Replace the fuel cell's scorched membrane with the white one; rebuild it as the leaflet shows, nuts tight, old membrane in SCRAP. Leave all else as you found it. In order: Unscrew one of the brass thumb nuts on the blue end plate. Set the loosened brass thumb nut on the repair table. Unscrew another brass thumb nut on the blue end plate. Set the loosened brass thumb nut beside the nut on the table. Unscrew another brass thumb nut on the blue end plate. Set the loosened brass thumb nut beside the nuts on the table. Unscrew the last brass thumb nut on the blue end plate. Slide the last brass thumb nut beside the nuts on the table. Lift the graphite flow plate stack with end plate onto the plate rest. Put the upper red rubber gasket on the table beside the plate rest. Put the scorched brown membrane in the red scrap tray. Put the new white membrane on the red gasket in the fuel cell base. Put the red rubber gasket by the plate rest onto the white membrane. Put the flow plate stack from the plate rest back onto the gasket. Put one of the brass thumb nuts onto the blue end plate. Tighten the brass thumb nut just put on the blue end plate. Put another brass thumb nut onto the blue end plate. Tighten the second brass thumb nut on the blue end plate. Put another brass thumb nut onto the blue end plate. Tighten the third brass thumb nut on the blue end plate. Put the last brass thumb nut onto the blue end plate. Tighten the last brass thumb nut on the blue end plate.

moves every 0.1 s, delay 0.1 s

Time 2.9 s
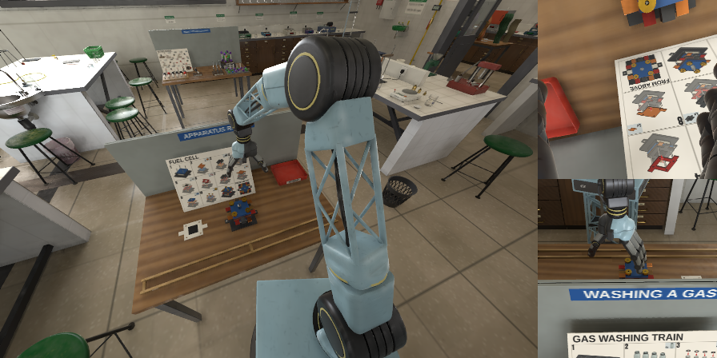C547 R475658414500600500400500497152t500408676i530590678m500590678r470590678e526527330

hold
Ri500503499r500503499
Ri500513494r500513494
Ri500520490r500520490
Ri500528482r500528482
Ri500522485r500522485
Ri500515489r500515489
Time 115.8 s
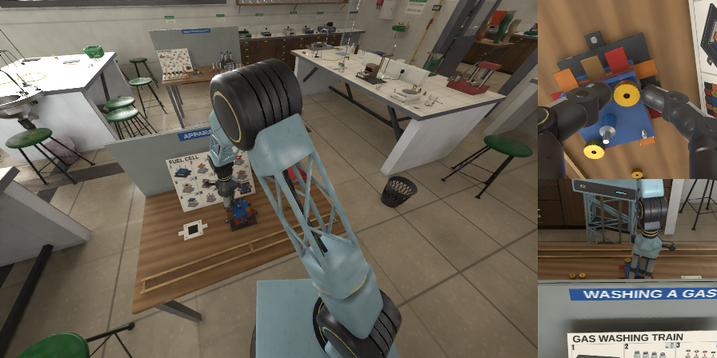C547 R454689388500600500513500599029t500472676i530605671m500524678r470605672e495534322

R501500500500551500500i500515489m500502500r500515490
R500500500500551500500i500512490m500501500r500512490
R500500499500551500500t500504500m500497500e477506483
R500500500500551500500t500505500m500496500r500504496
R500500499500539500500t500505500i500502499
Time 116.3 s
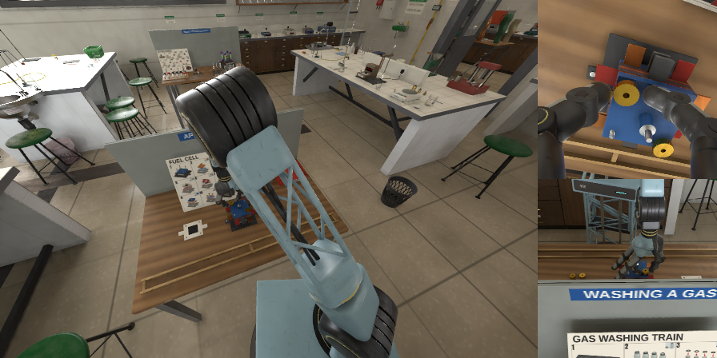C547 R454689388500600500589500546030t500472676i530623658m500525678r470620661e485536314

R501500500500518500500t500504500m500496500
R501500500501492500500t500503499i500499502m500496499r500504496
R501500501501467499500t500506498i500494505m500491497r500501499
R501500500500453499500t500509496i500492507m500487495r500497503
R500500500500449500500t500509497i500490508r500494505
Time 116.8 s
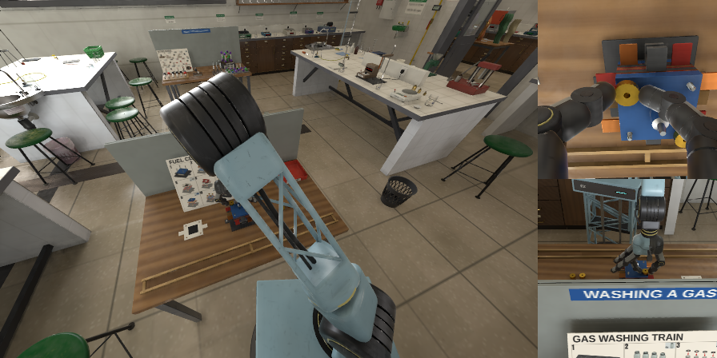C547 R454689388500600500594500534021t500476676i530623658m500520677r470619662e483537312

R500499500500448500500t500510497i500493505m500488496r500493505
R500499500500448500500i500494504r500493505
R500500500500449500500i500497502
R500499501500449500500r500495503
R500499500500449500500t500506498i500502499m500491497r500497502
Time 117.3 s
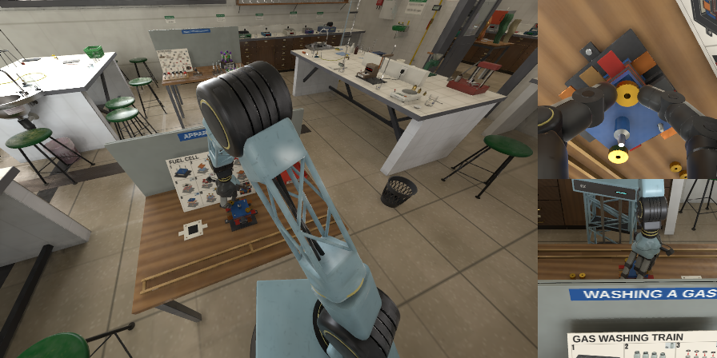C547 R454689388500600500527500596019t500478675i530606672m500520677r470610668e493534320

R500500501500449500500t500502499i500502499m500497499r500501500
R500500501500453500500t500499500m500501500r500503498
R500499500499471500500
R500500500499494500500m500501500r500501499
R500500500500521501500t500499500m500501500r500504497
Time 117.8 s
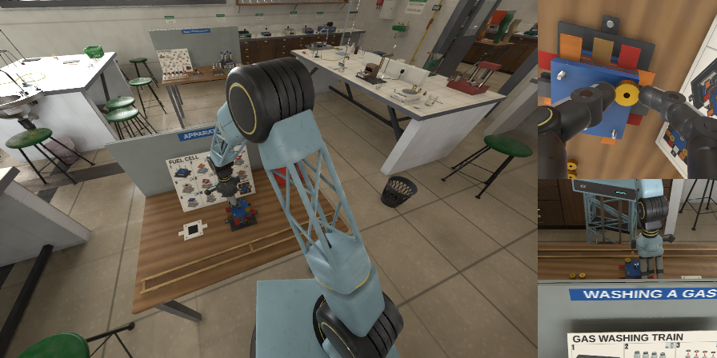C547 R454689388500600500447500585022t500476676i530606671m500521677r470608670e502534327

R500500500500541500500t500497500m500503500
R500500500500550500500
R500500500500552500500m500502500
R501500499500552500500
R501499499500551500500
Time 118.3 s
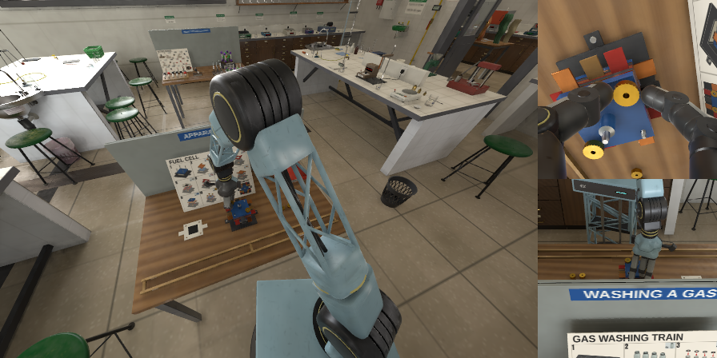C547 R454689388500600500513500599027t500473676i530606671m500524678r470607671e495534322

R500500500500551500500i500505497r500505496
R500500500500551500500i500512491m500501500r500513490e478505483
R500500500500551500500t500503500i500518486m500497500r500517486
R500500499500551500500t500505500m500496500
R501500500500539500500
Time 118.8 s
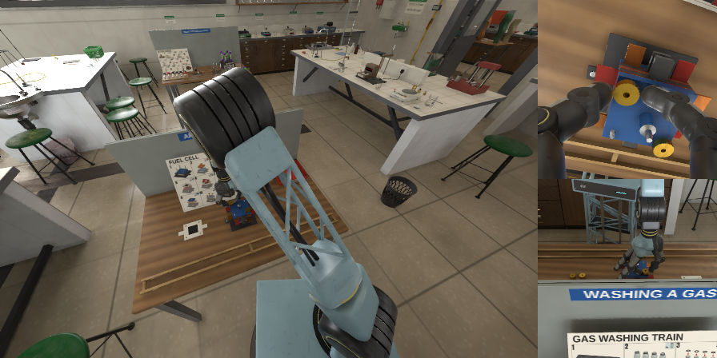C547 R454689388500600500589500546027t500473676i530616664m500524678r470614666e485536314

R501500500500518500500t500501500m500499500
R501500500500492499500t500503499i500499500m500494498r500505496
R501500501501468499500t500507497i500495504m500489496r500501500
R500500501501453500500t500509496i500491507m500487495r500496503
R500500500500448500500t500509497i500492506r500491507
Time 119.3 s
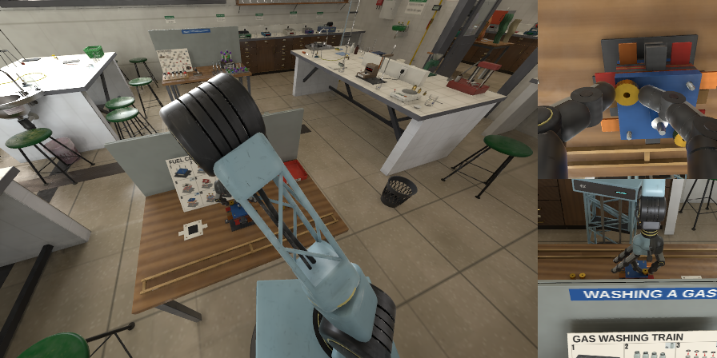C547 R454689388500600500594500533020t500476676i530620661m500520677r470620661e483537312

R500499500500448500500t500509497i500495504m500488496r500492506
R500499500500449500500i500498501r500492506
R500499500500449500500r500493505
R500500500500449500500i500499500r500494504
R500500500500449500500t500506498i500499501m500491497r500498501
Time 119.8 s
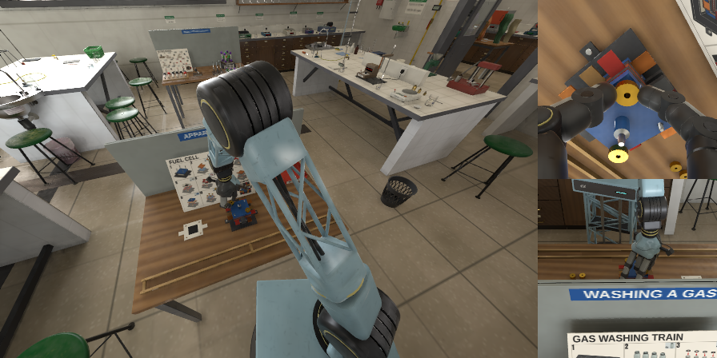C547 R454689388500600500526499596019t500477675i530609670m500520677r470610669e493534320

R500499501499449500500t500502499i500500501m500497499r500502499
R500499501499453500500t500499500m500501500r500504497
R500500500500471500500
R500500500500493500500t500499500m500501500
R500500500500518501500t500499500m500501500
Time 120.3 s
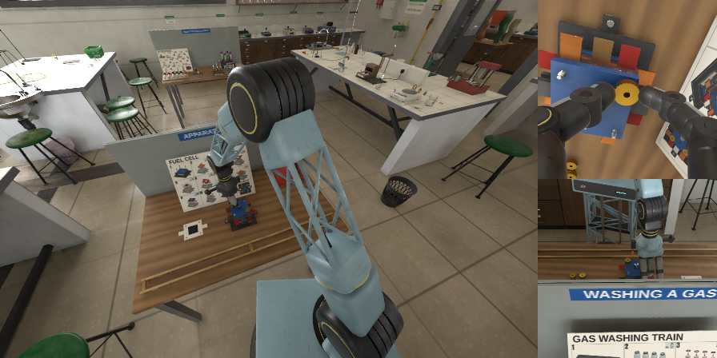C547 R453689388500600500447500585022t500476675i530607671m500521677r470609669e502534327

R500500500500536501500t500498500m500502500
R500500499500544500500t500498500
R500500499500546500500
R501500500500545500500i500506496m500502500r500506496
R501499500500541500500t500499500i500513490r500510492
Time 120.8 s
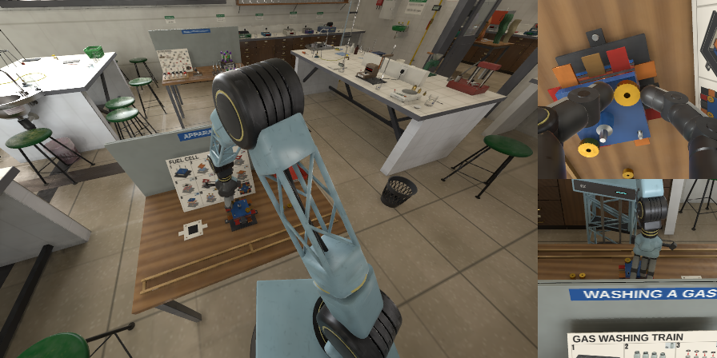C547 R454689388500600500504500600026t500474675i530607671m500523677r470610668e496534322

R500500500500526500500t500499500m500502500r500511491
Ri500507494r500509493
R501500500500501500500i500505496r500506495
Ri500505496m500501501
R500500500t500502501i500511491m500498501r500502498
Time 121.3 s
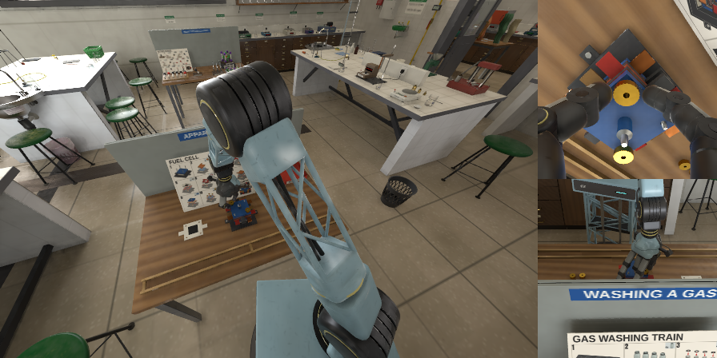C547 R454689388500600500543500590029t500473675i530614666m500525677r470623658e492535319

Rt500504500m500496500r500501499
Rm500495500
Rt500505500i500503497m500495500
Rt500502500i500501499m500496499r500499501
Rt500505498i500497502m500492497r500494505
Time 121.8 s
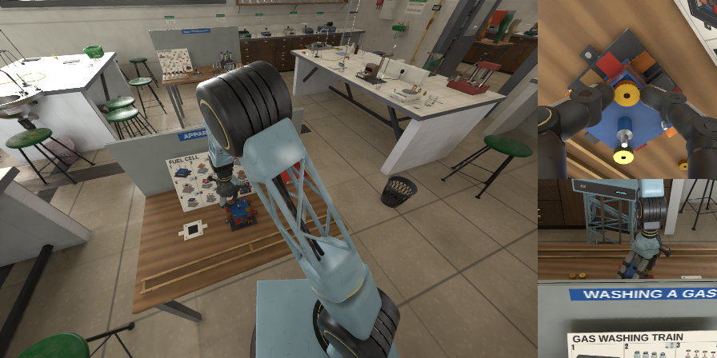C547 R454689388500600500542500591023t500476676i530624658m500522678r470624657e492535319

Rt500508497i500494505m500487495r500493506
Rt500509497i500492507r500492506
R500499500t500510497i500493505m500486495r500492506
R500498500i500495504r500492506
R500497500t500509497i500495503r500492505
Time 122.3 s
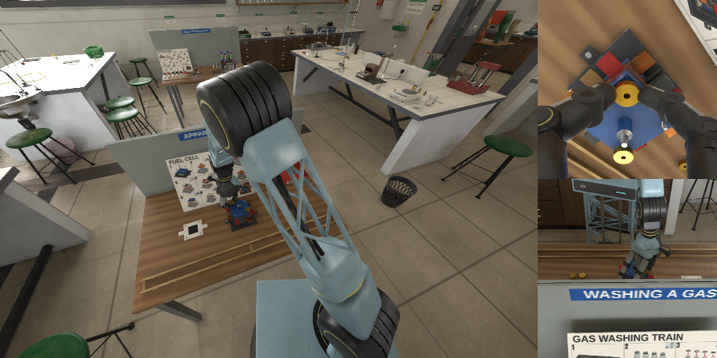C547 R454689388500600500542500591019t500477675i530613667m500520677r470616664e492535319

R500496500i500494504r500492505
R500494500r500492505
R501492500i500495503r500492505
R501492500r500492505
Rr500492504
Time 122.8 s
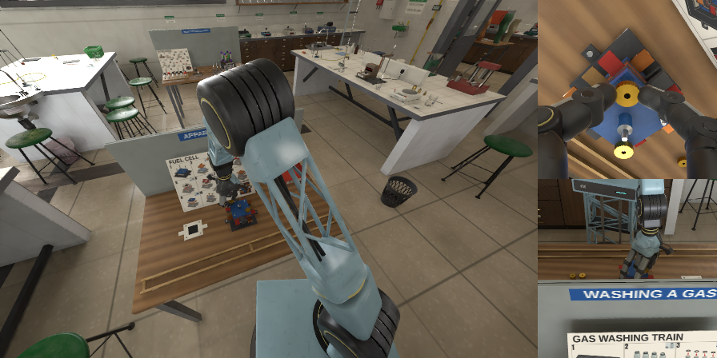C547 R454687388500600500542500591019t500478675i530606672m500520677r470604672e493533318

Ri500498501
hold
Ri500497501r500497501
R503494500500497500500e501497496
R509483501500492500500i500497501
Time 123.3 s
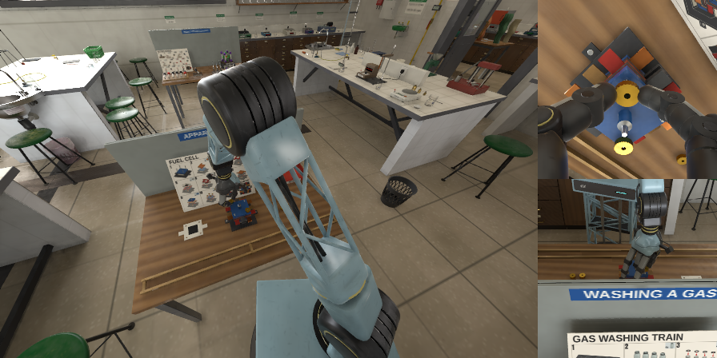C547 R454686388500600500542500591019t500478675i530601674m500520677r470595676e493533318

R521476501500488500500i500496502
R537478502500487500500
R547490503500487500500i500496502
R549505504500487500500
R548517503499487499500
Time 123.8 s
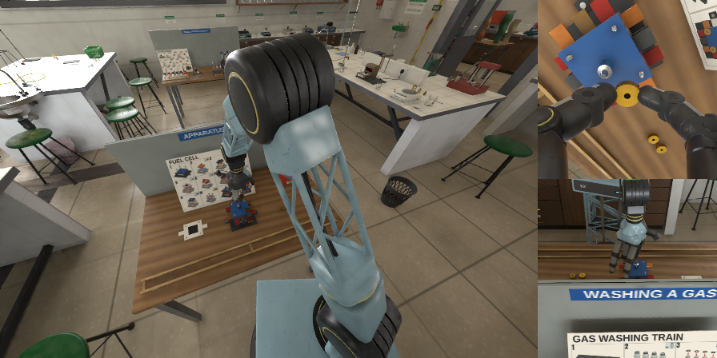C547 R470677389500600501521499598019t500478675i530596676m500520677r470594676e504526315

R546523504499487499500
R545526503500487500500
R544530503500487500500
R542532503500487500500
R540533503500488500500
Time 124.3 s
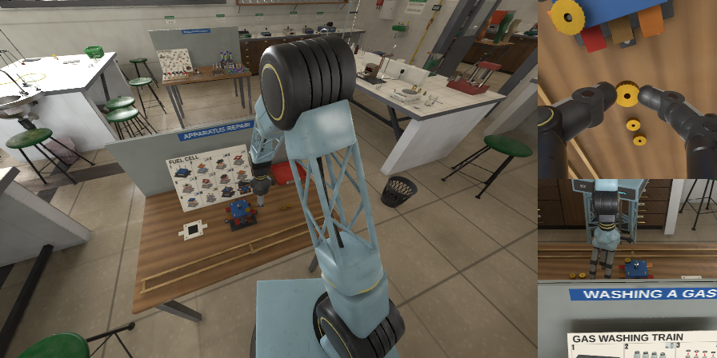C547 R494691391500600500496500600019t500478675i530595676m500520677r470594676e515527325

R536532502500488500500
R531529502500487500500
R522525501500487499500
R514518501501487500500
R507514500501490500500
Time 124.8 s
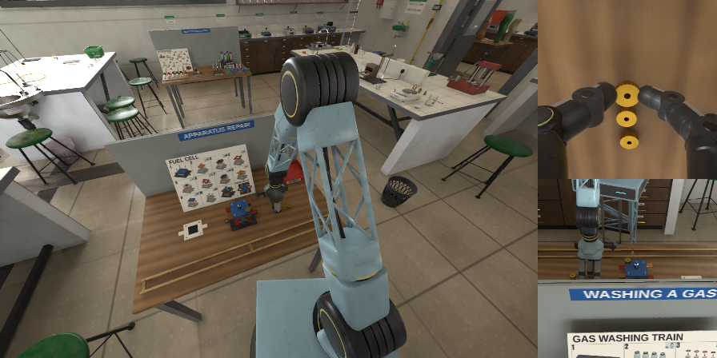C547 R510706391500600499475501597019t500478675i530595676m500520677r470594676e523534339

R503511500
R500509500500499500500
R499505500
R500502500
hold
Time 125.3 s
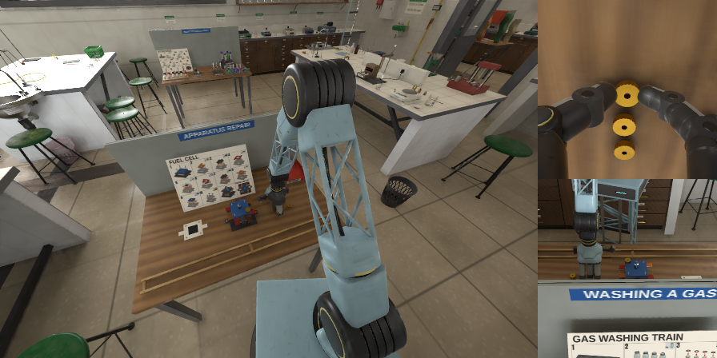C547 R511712391500600500466500594019t500478675i530595676m500520677r470594676e525538344

R500500500t500504499m500493498
R500500500500501500500t500500501m500499500
Rt500499500m500501500
hold
Rt500499499m500500499
Rt500498500m500500499
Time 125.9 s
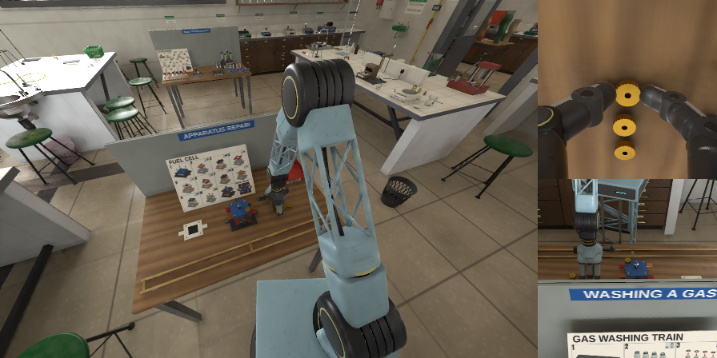C547 R511712392500600500467500594022t500477676i530595676m500522678r470594676e525538344

Rt500494500i500502499m500504500r500502499
Rt500493500i500515492m500506500r500515492
R501499500t500492500i500519489m500505500r500517491
R501494500t500494500i500518489r500517490
R499487500500503500500t500499500i500518486m500500501r500519486
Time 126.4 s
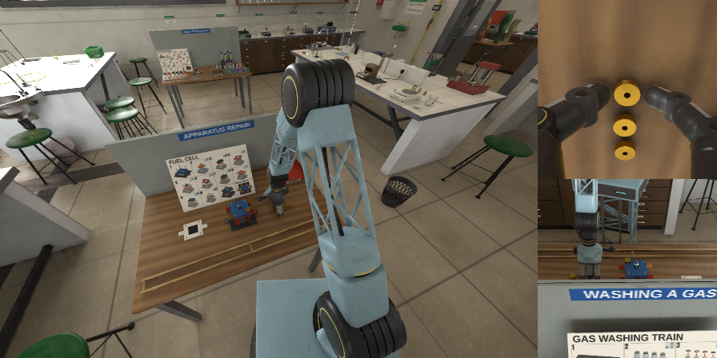C547 R511712391500600500467500594033t500471675i530607671m500527678r470605671e525538344

R495481498500516500500t500508499i500510492m500489498r500512491
R490476496500528500500t500501500i500509493m500499500r500511492
R483471493500533500500m500498500
R476467490500534500500t500500501m500504501
R471467488500534500500
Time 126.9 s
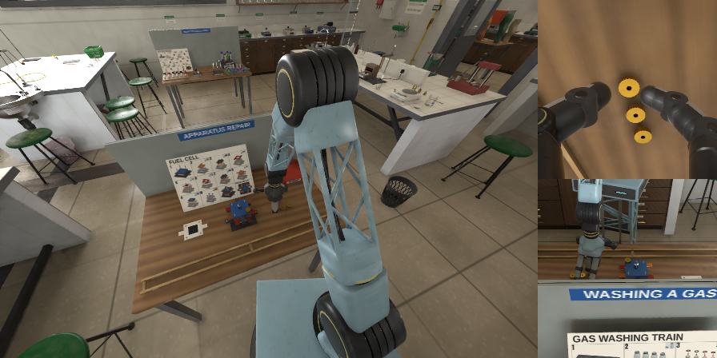C547 R507701390500600500501500600029t500471675i530624657m500524677r470624657e520531333

R469469488499534500500
R469471487499534500500
R468472487499534500500
R465475486500533500500
R465480486500533500500
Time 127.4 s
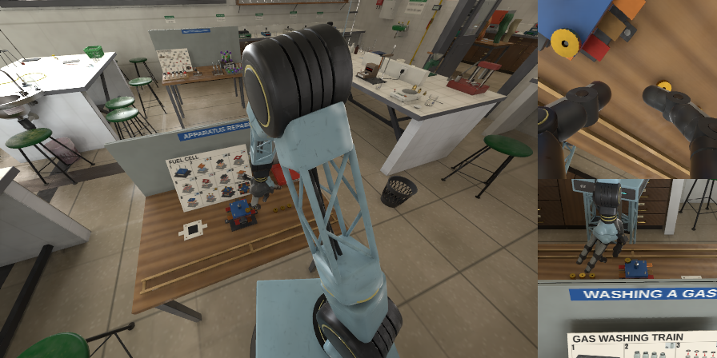C547 R491684383499600500561500579030t500472676i530625657m500525678r470625657e509523314

R467489487499534500500
R473498490499534500500
R484506494499534500500
R493510498500530500500
R498507500500518500500
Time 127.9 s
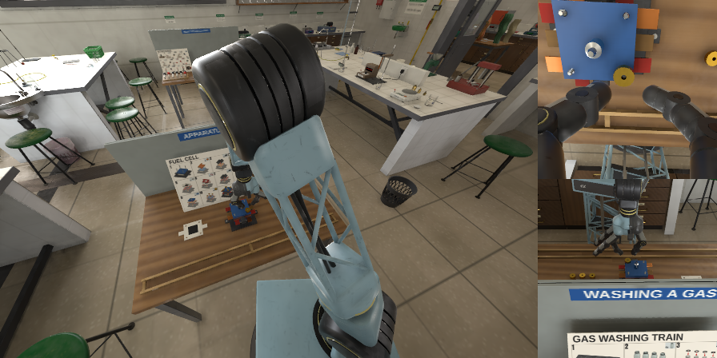C547 R476680378500600500596500528030t500472676i530625657m500525678r470625657e498524304

R500502500
hold
hold
R500510501
R500518501
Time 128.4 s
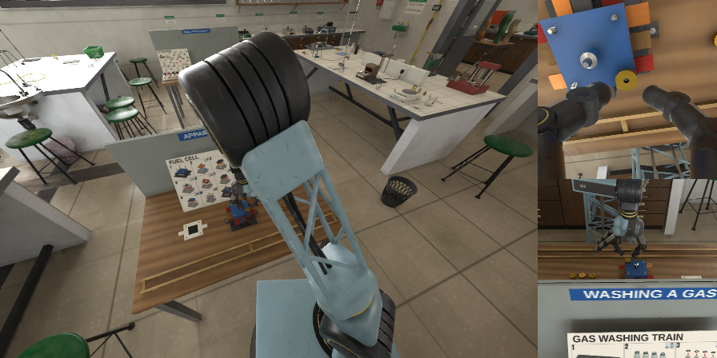C547 R476682378500600500599500512030t500472676i530625657m500525678r470625657e495525304

R500518500
R501511500
R501507500
R500504500
R500502500
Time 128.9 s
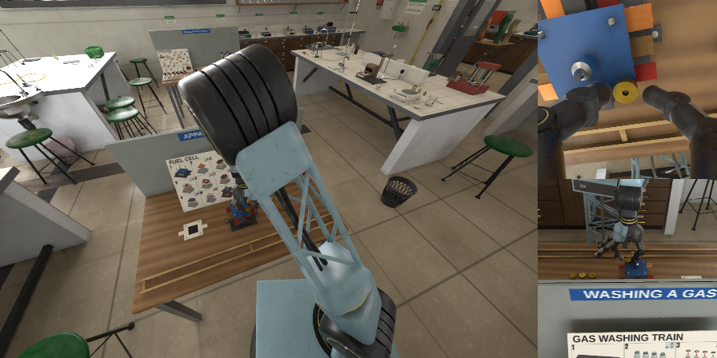C547 R476689378500600500599500512030t500472676i530625657m500525678r470625657e492529308

hold
R500500500t500504500m500497500
Rt500505500m500495500
Rt500505500
Rt500501500m500499500
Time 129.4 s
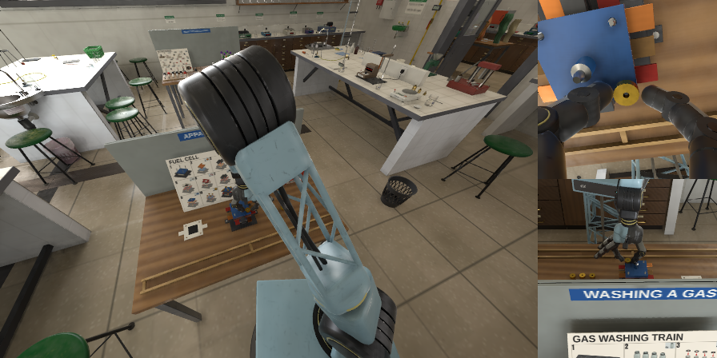C547 R476689378500600500599500512026t500474676i530625657m500523678r470625657e492529308

Rt500509497i500497503m500488496r500497503
Rt500517493i500493506m500476489r500493506
Rt500523490i500493506m500468484r500493506
Rt500521491i500492506m500470486r500492506
R501499500500489500500t500522491i500492506m500469486r500492506
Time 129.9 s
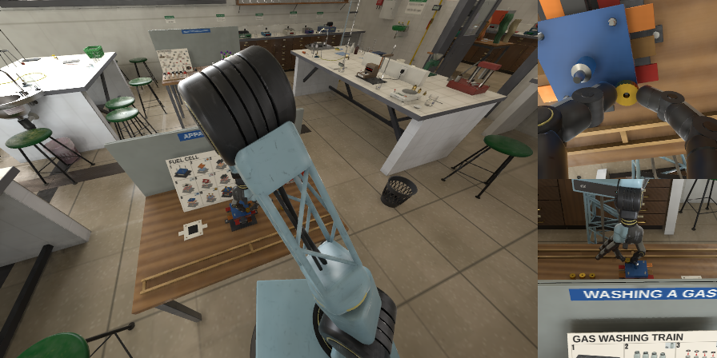C547 R476689378500600500599500512018t500478675i530619662m500519677r470619662e492529308

R500499500500468500500t500523490i500492506m500468484r500492506
R500499500501453500500i500492505r500492505
R500500500501449500500t500522491i500492505m500469485r500492505
R500500500500449500500t500521491i500492505m500471486r500492505e516497511
R500500500500448500500t500520492i500492505m500471487r500492505
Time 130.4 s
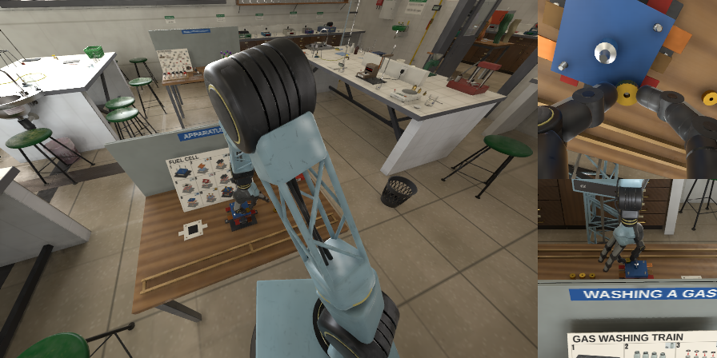C547 R476689378500600500569500573017t500478675i530607670m500519677r470607670e499527312

R500500500500448500500i500492504m500472487r500493504
R500499500500447500500t500519492i500495502
R500500500500447500500t500513495i500499500m500481492r500499500
R500500500500446500500t500503499i500503499m500495499r500502499
R500500501500453500500t500499500i500504498m500501500r500503498
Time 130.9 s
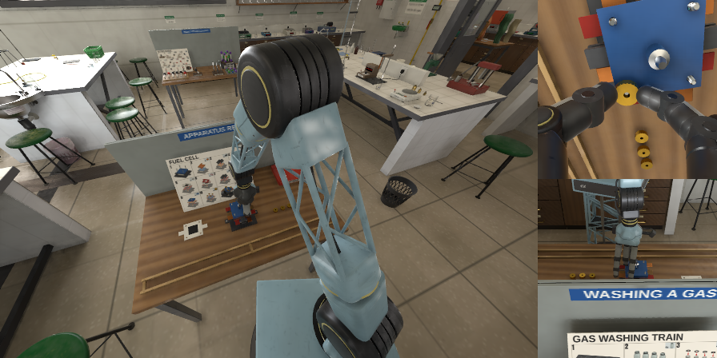C547 R475689378500600500477500597018t500478675i530599674m500519677r470599674e508526319

R500500501500474500500i500503499
R500500500500499500500m500501500
R500500500500527500500t500500499r500501500
R501500500500546500500t500498500m500503500
R500500500500554500500t500497500
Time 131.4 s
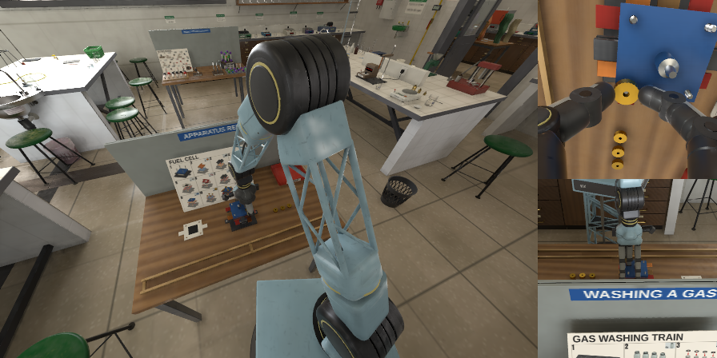C547 R475689378500600500461500592022t500476675i530603673m500521677r470602673e511526320

R500500500500555500500
R500500500500554500500
R500500500500554500500i500506496m500501500r500506496
R501500500500554500500i500513492m500501500r500513491
R501500500500553500500t500501501i500521484m500499501r500521484
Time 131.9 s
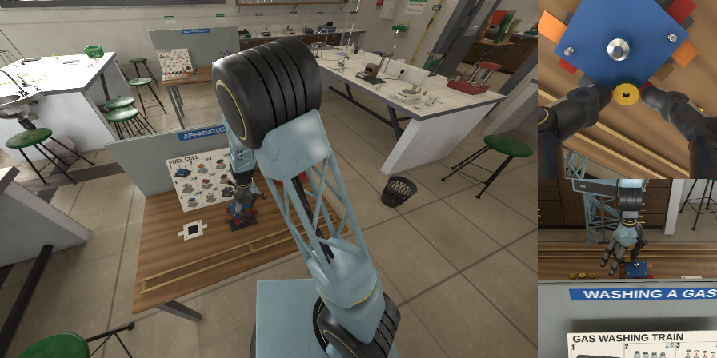C547 R476689378500600500565500576028t500473675i530605671m500524677r470605672e501527314

R500500499500552500500t500504501i500517487m500496501
R500500499500546500500t500504500
R500500500501527500500t500501500m500499500
R501500501501503500500t500509497i500498501m500486495r500498502
R501500500500477500500t500516494i500494505m500476490r500495505
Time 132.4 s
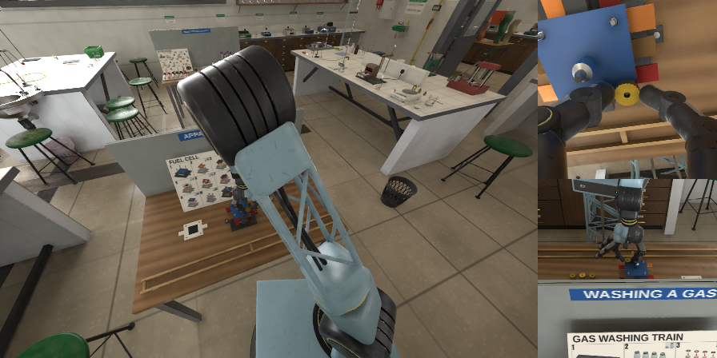C547 R476689378500600500599500513023t500475676i530625657m500522679r470624657e492529308

R500500500500457500500t500521492i500492506m500470486r500492506
R500499500500448500500t500519493i500492506m500473488r500492506
R500499500500446500500t500518493i500492506m500474488r500492506
R500500500500446500500t500516494i500492505m500476490r500492505
R500499500500446500500t500515495i500492505m500478491r500492505
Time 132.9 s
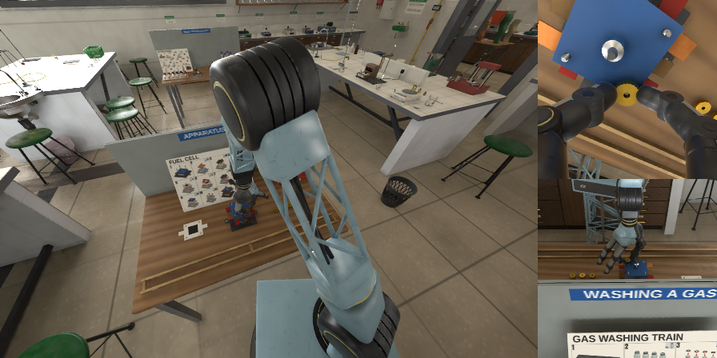C547 R476689378500600500557500582018t500478675i530614665m500519677r470614665e500527313

R500499500500446500500t500514495i500492505m500479491r500492505
R500500500500446500500t500510496i500495503m500484494
R500500500500447500500t500504499i500501500m500494498r500501500e516499510
R500500500500451500500t500499500i500505497m500500499r500505497
R500500500500469500500m500501500
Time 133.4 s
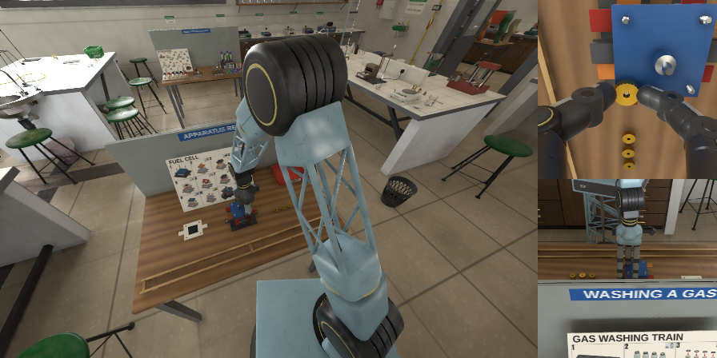C547 R475689378500600500462500593020t500477676i530607670m500520678r470607670e510526320

R501500501500493500500t500499500
R500500500500522500500m500501500r500501499
R500500500500544500500t500497500m500503500
R500500500500553500500t500496500m500504500
R500500500500554501500t500496499
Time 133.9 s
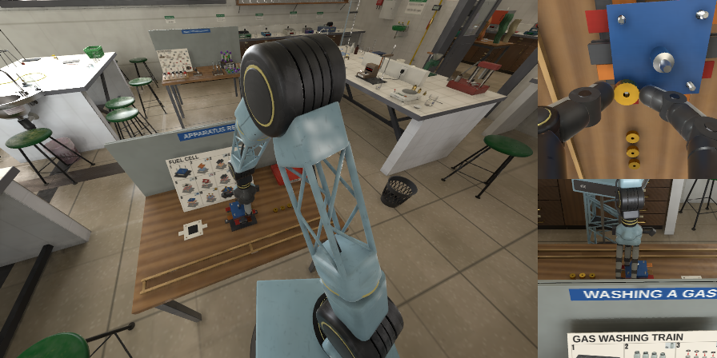C547 R475689378500600500486500599025t500474676i530611667m500523678r470611667e509526319

R501500500500554500500t500498499i500502498r500503498
R501500500500554500500t500500499i500508495m500501500r500508495
R500500500500554500500t500501500i500510493m500501500r500510493
R500500500500553500500t500500501i500511491m500499500r500511491
R500500500500552500500t500503501i500506495m500495500
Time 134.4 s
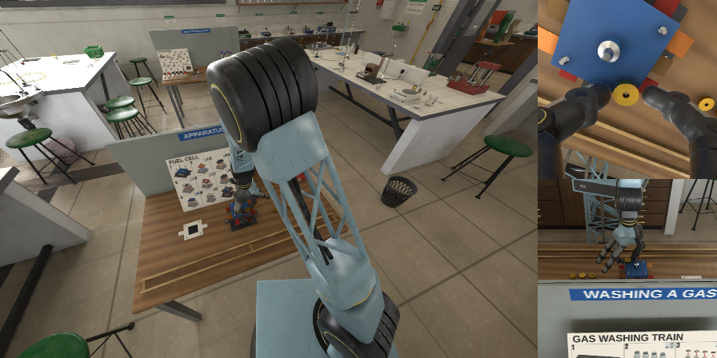C547 R476689378500600500576500564030t500472675i530620661m500525678r470619662e499527313

R500500499500549500500t500504501
R501500499500532500500t500505500m500495500
R501500500500509499500t500502500m500499500
R500500501500481499500t500510496i500500499m500484494r500497503
R500500500501459500500t500521491i500496503m500468484r500495505
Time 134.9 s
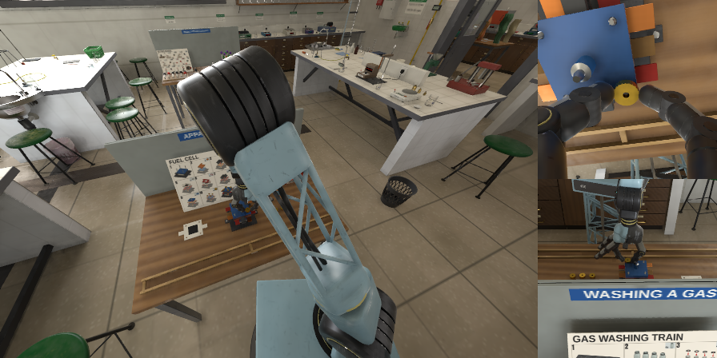C547 R476689378500600500599500516023t500475676i530623658m500521678r470624657e492529308

R501499500501449500500t500526488i500492506m500461479r500493506
R500499500500447500500t500524490i500492506m500463481r500492506
R500499500500446500500t500525489i500495504r500492506
R500499500500446500500t500524490i500498501r500492506
R500499500500446500500r500492505
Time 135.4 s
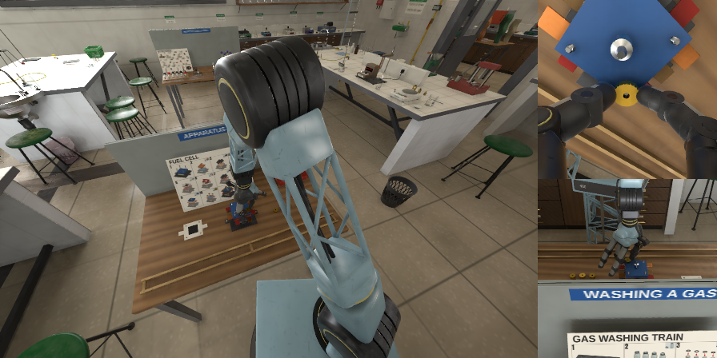C547 R476689378500600500553500585019t500477675i530609670m500519677r470615664e502527314

R500499500500446500500t500520492i500499500m500469485r500494504
R500499500500446500500t500509497i500501500m500486495r500501500
R500499500500448500500t500499500m500500501r500506496
R500499500500465500500m500501500
R500499500500488500500r500504497
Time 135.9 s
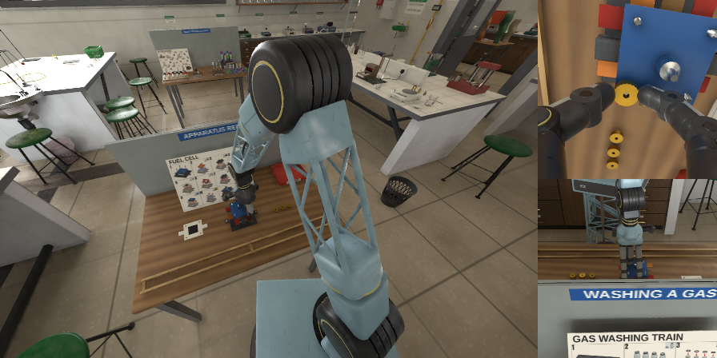C547 R475689378500600501450500587022t500475675i530610669m500520678r470613667e512526321

R500500500499517500500t500500499m500500499r500503498e491500495
R500500500499540500500t500498499m500501499r500506496
R500500500500552500500m500502499r500505496
R501500500500555500500t500498500m500502500
R501500500500554500500t500499501i500506495m500503501r500505496
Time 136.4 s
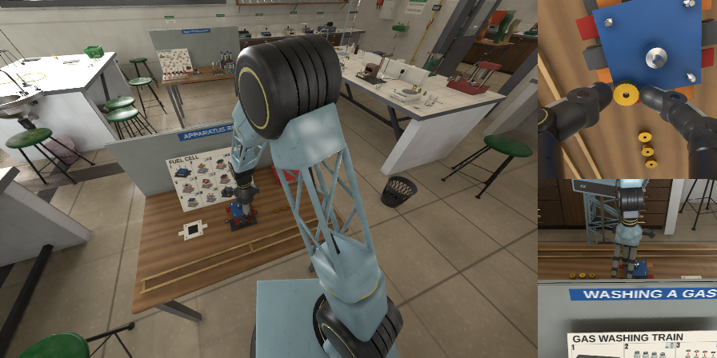C547 R475689378500600500502500600026t500473675i530609669m500522677r470615666e508526318

R500500500500554500500i500510492m500503501r500508493
R500500500500554500500i500510492r500509492
R500500500500553500500i500511491m500499500
R501500500500552500500t500503500m500495500
R501500499500551500500t500504500
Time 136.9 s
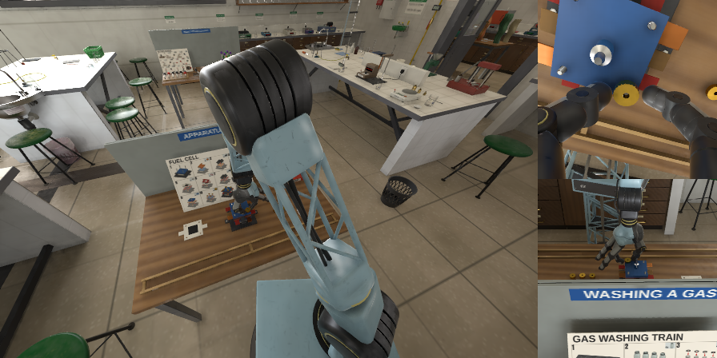C547 R476689378500600500586500552029t500472676i530621660m500525678r470620661e497528312

R500500500500536500500t500504500m500496500
R500500500501515500500t500504500i500501499
Rt500507498i500499501m500487496r500503497
Rt500518493i500493506m500470487r500500499
Rt500525488m500462479r500496503
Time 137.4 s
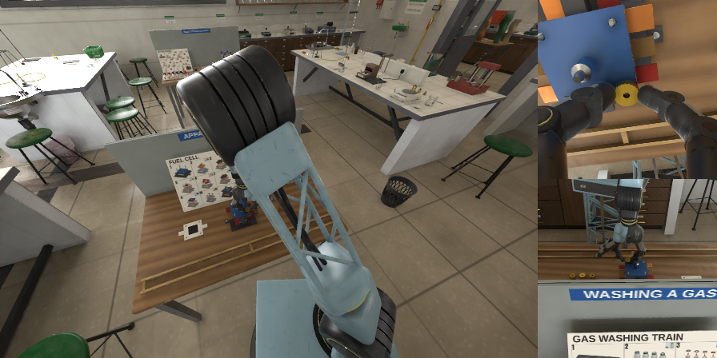C547 R476689378500600501599500512019t500477676i530624658m500519678r470620661e492529308

R500500500500485499500t500521490i500492506m500467483r500494505
R500500500500464499500t500520492i500492506m500470486r500495504
R500500500500451500500t500517494i500492506m500473488r500496503
R500499500500448500500i500492505
R500500500500448500500t500516494i500492505m500474488r500497502
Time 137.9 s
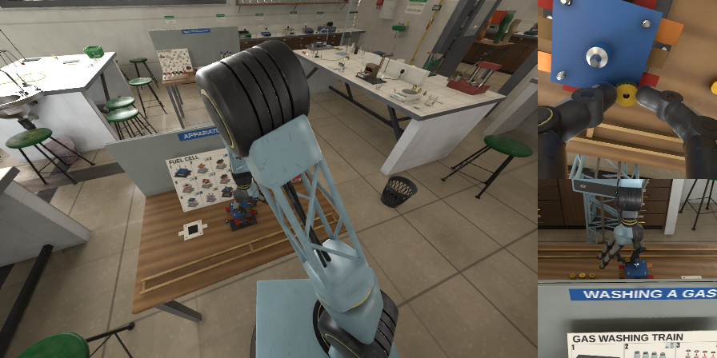C547 R476689378500600500579500561017t500478675i530612667m500518677r470611668e496528311

R500500500500447500500i500492505m500475489
R500499500500446500500t500515495i500492505m500476490
R500500500500446500500i500492504m500477490r500499500
R500500500500446500500t500507498i500498501m500488496
R500500500500446500500t500500499i500505497m500499500r500501500
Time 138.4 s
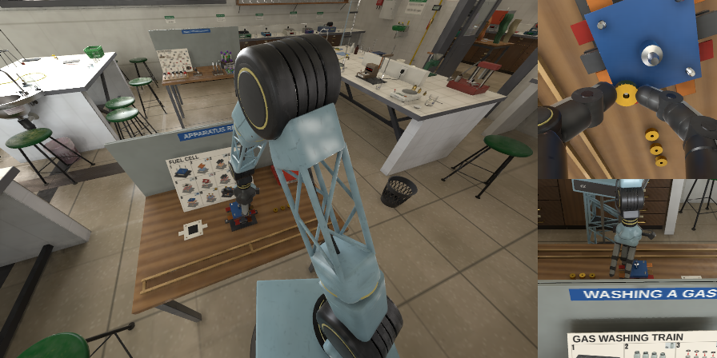C547 R475689378500600500491500600018t500477675i530599674m500518678r470607671e507526318

R500500500500458500500t500499500m500501500
R500500500500481500500r500500501
R500500500500508500500t500500499r500500501e494501497
R500500500499534500500t500499500m500501500
R500500500499550500500t500497500m500503500
